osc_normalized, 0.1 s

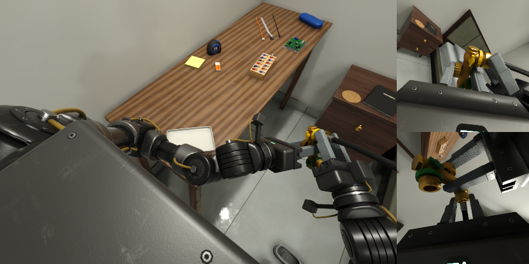R 495 -16 258, 77 64 4, -60 70 39, 30. L 499 0 202, 80 -59 -12, -39 -66 64, 36. Camera 107 46 645, 46 36 -81, 62 -78 0

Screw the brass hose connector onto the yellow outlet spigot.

[0.003, -0.003, -0.002, 0.036, 0.058, -0.059, 1.00, 0.000, 0.000, 0.000, 0.000, 0.000, 0.000, 1.00]
